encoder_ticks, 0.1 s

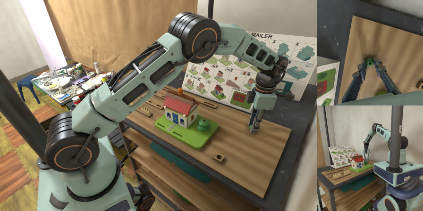R joints 5 57 5 66 -4 58 38, 664 -25 33, 0 0 -100, -62 -79 0, 26. Torso joints 309. Base. Camera 113 -353 598, 30 74 -61, 89 -45 -11
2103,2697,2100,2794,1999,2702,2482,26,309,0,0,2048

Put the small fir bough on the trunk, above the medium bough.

2101,2667,2100,2810,2001,2716,2484,0,310,0,0,2048
